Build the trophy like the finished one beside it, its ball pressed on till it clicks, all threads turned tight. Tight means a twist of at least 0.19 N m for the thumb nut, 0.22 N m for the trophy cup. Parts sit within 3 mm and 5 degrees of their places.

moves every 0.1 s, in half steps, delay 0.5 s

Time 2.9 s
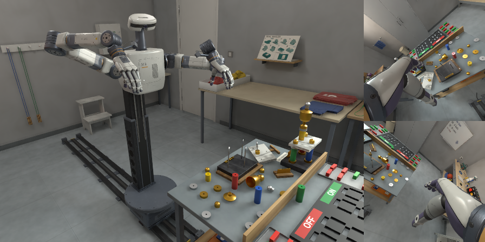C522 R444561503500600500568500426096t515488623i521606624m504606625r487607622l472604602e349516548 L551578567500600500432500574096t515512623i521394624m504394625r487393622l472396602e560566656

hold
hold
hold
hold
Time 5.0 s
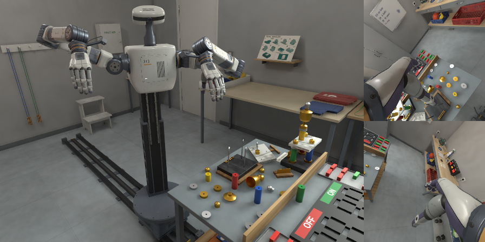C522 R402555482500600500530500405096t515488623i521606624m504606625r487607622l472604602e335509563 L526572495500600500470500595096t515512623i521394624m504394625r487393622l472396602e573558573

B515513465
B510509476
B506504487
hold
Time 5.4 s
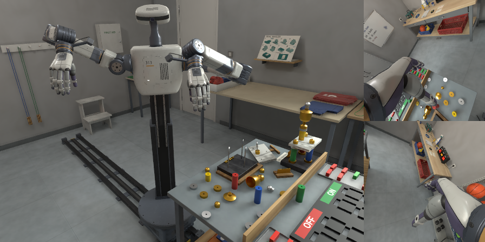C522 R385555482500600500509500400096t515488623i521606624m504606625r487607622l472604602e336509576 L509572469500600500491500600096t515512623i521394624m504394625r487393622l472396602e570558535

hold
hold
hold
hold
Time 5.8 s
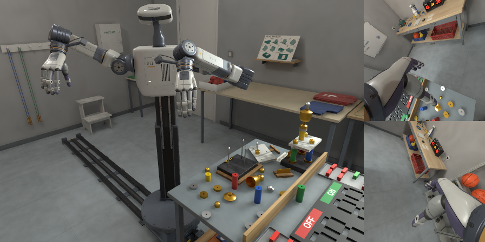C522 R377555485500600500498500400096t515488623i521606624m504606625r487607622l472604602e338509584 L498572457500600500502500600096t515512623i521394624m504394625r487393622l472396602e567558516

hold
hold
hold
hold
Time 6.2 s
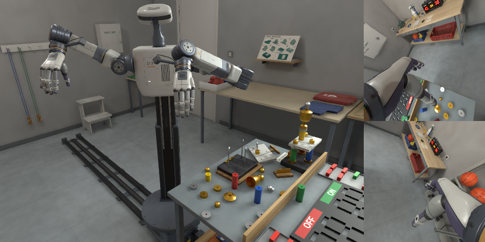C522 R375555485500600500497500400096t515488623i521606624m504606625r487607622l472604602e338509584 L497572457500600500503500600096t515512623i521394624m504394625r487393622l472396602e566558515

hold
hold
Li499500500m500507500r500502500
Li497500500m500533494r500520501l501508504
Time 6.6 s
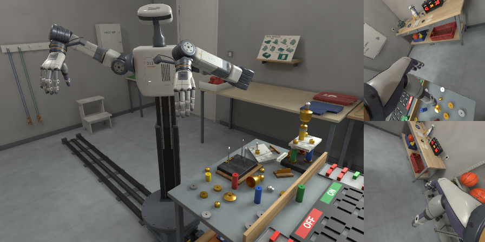C522 R376555485500600500497500400096t515488623i521606624m504606625r487607622l472604602e339509584 L497572457500600500503500600096t515512623i521394624m504394625r487393622l472396602e566558515

Li495500500m501556473r501552487l503537506
Li495500500m502552456r502563457l507561486
Lm502529460r502544447l506555457
Lm501509477r502516459l505528452
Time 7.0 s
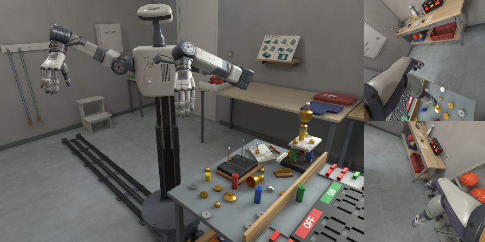C522 R376555485500600500497500400096t515488623i521606624m504606625r487607622l472604602e339509584 L497572457500600500503500600096t515512623i521394624m504394625r487393622l472396602e566558515

Lm501503492r501502486l501504471
Lm500501494r500500498l500499491
Lm500500496r500500498
Lr500500498l500500498
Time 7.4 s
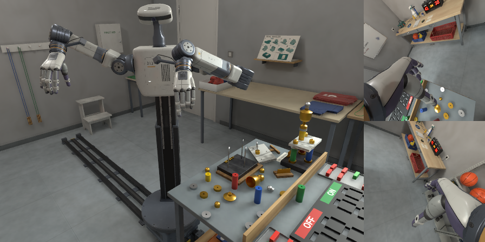C522 R376555485500600500497500400096t515488623i521606624m504606625r487607622l472604602e339509584 L497572457500600500503500600073t515512623i516395624m505453592r489455596l475447601e566558515

Lr500500498
Lr500500498
hold
Lr500499499
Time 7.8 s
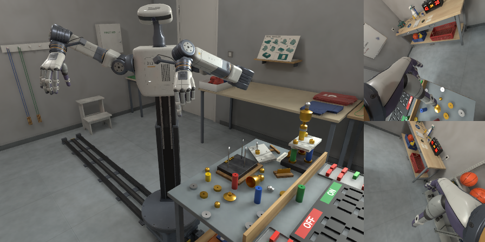C522 R376555485500600500497500400096t515488623i521606624m504606625r487607622l472604602e339509584 L497572457500600500503500600071t515512623i515395624m506457576r490461570l479461561e566558515

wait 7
L512498509499496505500
L530498520498492513500t500495502i500510502
L552516535499486522500t500488502i500517502
L567542545498482529500t500489501i500516501
L575568551497480532500t500488500i500511500
L573584551497482532500t500491500i500510500
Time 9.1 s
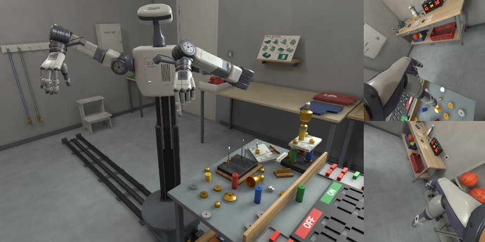C522 R376555485500600500497500400096t515488623i521606624m504606625r487607622l472604602e339509584 L497572457500600500503500600071t515512623i515395624m506457574r490460566l479461559e566558515

L559598542497484527500t500489500i500505500
L544608532499486522500t500490500i500505500e565524601
L532616523500490516500t500495500i500505500
L523620517500494512500t501477497i502526495m500500497r500500498l500500498
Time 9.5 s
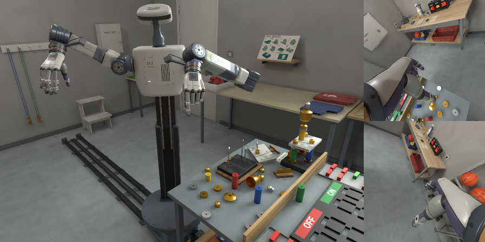C522 R375555485500600500497500400096t515488623i521606624m504606625r487607622l472604602e338509584 L504574462489599498495501600057t515505625i515407626m506457574r490460566l479461559e579564524

L516622512500496507500t500495499i500507499m500500499r500500499l501500500
L514624508500496504500t500501500i500494500m500500501r500500501l500500501
L510626506i499485502m500500502r500500501
L505620504499498503500
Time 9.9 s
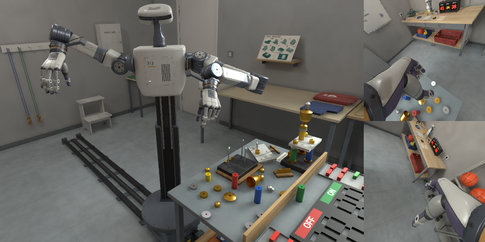C522 R376555485500600500497500400096t515488623i521606624m504606625r487607622l472604602e338509584 L518596472467594492481501598038t515490625i515418626m506457574r490460566l479461559e596572547

L501622502e485544511
L500622500e478548506
L500622500e473552506
L500622500e469556506
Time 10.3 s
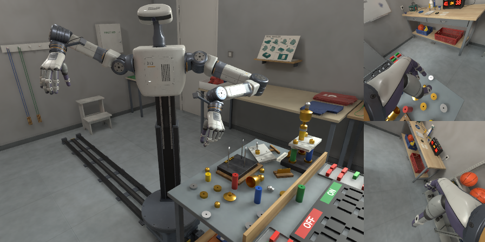C522 R376555485500600500497500400096t515488623i521606624m504606625r487607622l472604602e339509584 L522618475462592491478500597018t516478623i516433624m506457573r490460565l479461559e599578558

L500614500e466554505
L500598500e468548504
L500576500
L501552502
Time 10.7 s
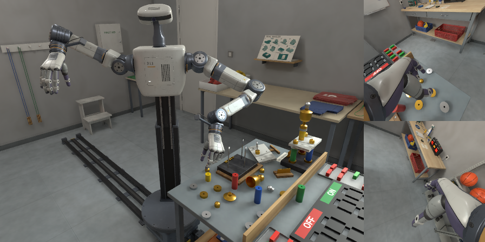C522 R376555485500600500497500400096t515488623i521606624m504606625r487607622l472604602e339509584 L523645476460591491477500597032t515486625i515420625m506457574r490460566l478461560e596588560

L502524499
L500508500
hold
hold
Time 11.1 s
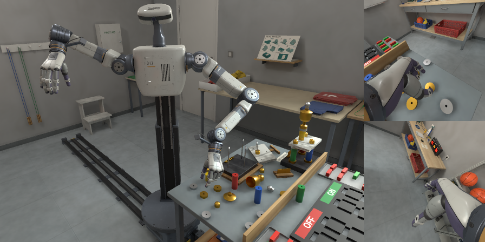C522 R376555485500600500497500400096t515488623i521606624m504606625r487607622l472604602e339509584 L523670476460591491477500597032t515486625i515420625m506457574r490460566l478461560e589599561

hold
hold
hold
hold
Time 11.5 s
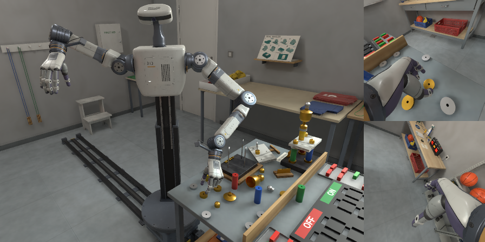C522 R376555485500600500497500400096t515488623i521606624m504606625r487607622l472604602e339509584 L523679476460591491477500597032t515486625i515420625m506457574r490460566l478461560e586603562

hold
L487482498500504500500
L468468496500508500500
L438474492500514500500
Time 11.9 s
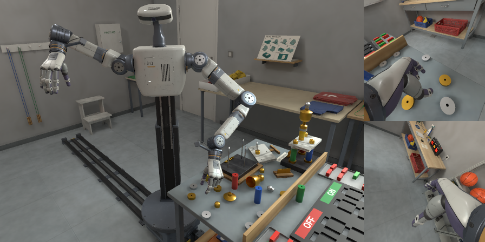C522 R376555485500600500497500400096t515488623i521606624m504606625r487607622l472604602e339509584 L522679476460591491476500597032t515486625i515420625m506457574r490460566l478461560e586603562

L421496490500518500500
L435516491500514500500
L460528495500510500500e473514481
L486522499e487506489
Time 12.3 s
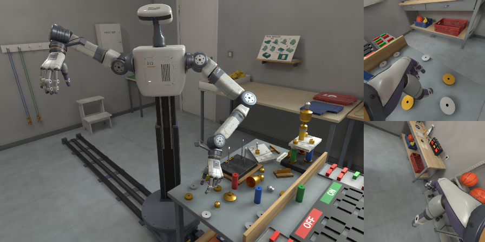C522 R376555485500600500497500400096t515488623i521606624m504606625r487607622l472604602e339509584 L522678476460591491477500597032t515486625i515420625m506457574r490460566l478461560e587602562

hold
hold
hold
L493482500
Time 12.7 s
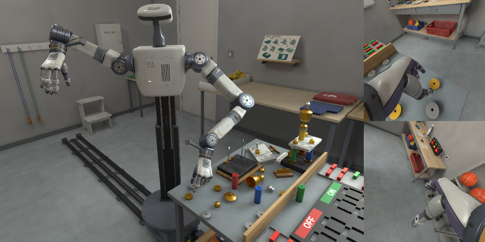C522 R376555485500600500497500400096t515488623i521606624m504606625r487607622l472604602e339509584 L508676474460591495488500599032t515486625i515420625m506457574r490460566l478461560e581605556

L487470498500502500500
L489492497
L495524499
L497524499
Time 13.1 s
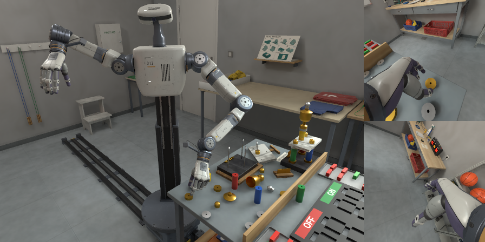C522 R376555485500600500497500400096t515488623i521606624m504606625r487607622l472604602e339509584 L506679474459591496490500599032t515486625i515420625m506457574r490460566l478461560e580606554

hold
L500502500
hold
hold
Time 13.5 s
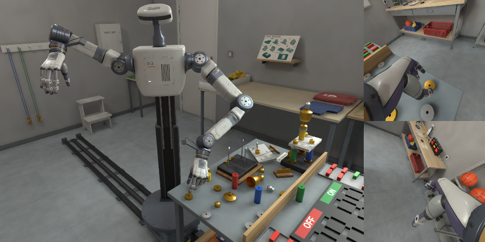C522 R376555485500600500497500400096t515488623i521606624m504606625r487607622l472604602e339509584 L505675474459591496491500600032t515486625i515420625m506457574r490460566l478461560e580605554

hold
L500520500
L498538501
L499544503
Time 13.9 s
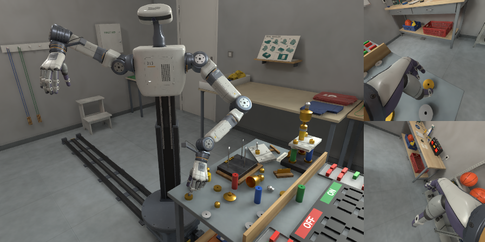C522 R376555485500600500497500400096t515488623i521606624m504606625r487607622l472604602e339509584 L504679473459591496491500600032t515486625i515420625m506457574r490460566l478461560e578606554

L498538501499502498500t500494500i500505500
L500526500
L498514501500500500500i500505500
Lt500496500i500505500
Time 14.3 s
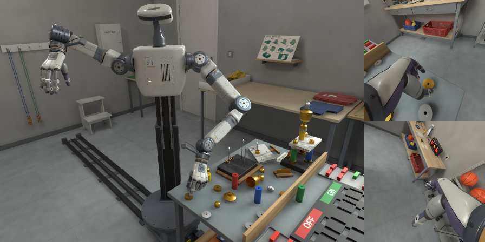C522 R376555485500600500497500400096t515488623i521606624m504606625r487607622l472604602e339509584 L504682474459591496491500600032t515486625i515420625m506457574r490460566l478461560e578607554

Lt500496500
Li500504500
Lt500499500i500501500
Lt500494499i501506499m500500499r500500499l500500499
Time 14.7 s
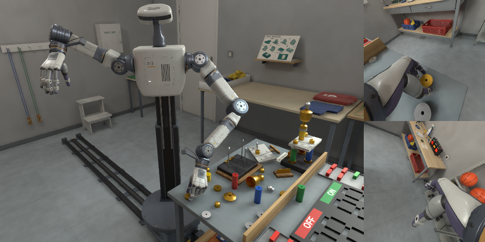C522 R376555485500600500497500400096t515488623i521606624m504606625r487607622l472604602e339509584 L504688474460592496492500600026t515482625i515424625m506457574r490460566l478461560e574611554

Lt500488498i501511498m500500497r500500497l501500497
L502496499t500485497i501514497
L502478499t500486497m500500497r500500497
L501452502t501485497i502515497m500500497r500500497l501500497e525476495
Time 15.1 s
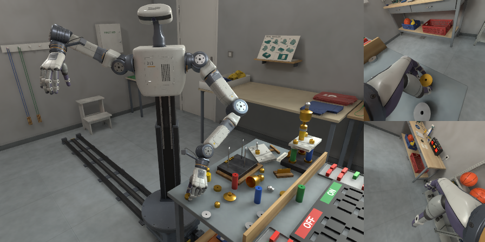C522 R376555485500600500497500400096t515488623i521606624m504606625r487607622l472604602e339509584 L504689474460591496491500600022t516479625i515427625m506457574r490460566l478461560e574611555

L508424509500498500500i502515497m500500497r500500497e539464500
L520406519500494500500m500500497r500500497e553456511
L537400532500488500500m500500497r500500497l500500498
L552406546500484500500
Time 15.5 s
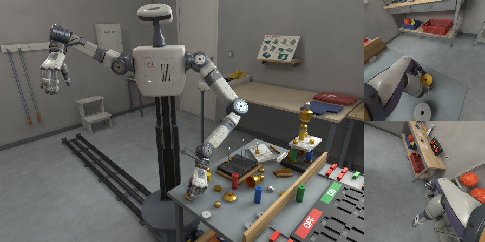C522 R376555485500600500497500400096t515488623i521606624m504606625r487607622l472604602e339509584 L504688474460592496491500600020t515478625i515429625m506457572r490460564l479461557e574611555

L567422561501480502500m500500497r500499497l500500498
L576436569501478502500
L584452574500476500500
L588462577502474499500m500499498r499499499l500499499e559414563
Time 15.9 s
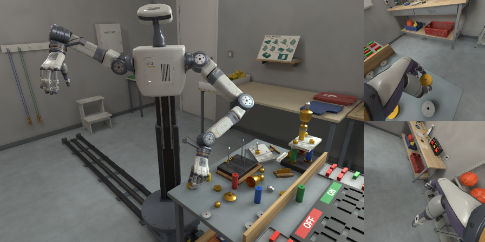C522 R376555485500600500497500400096t515488623i521606624m504606625r487607622l472604602e339509584 L507671476460592495488501599020t515478625i516429625m506457568r490460560l479461555e582604555

L589468578502474499500e552400555
L589468578500472500500
L589470578500472500500m500499499r500498499l500499499
L586472578500474500500
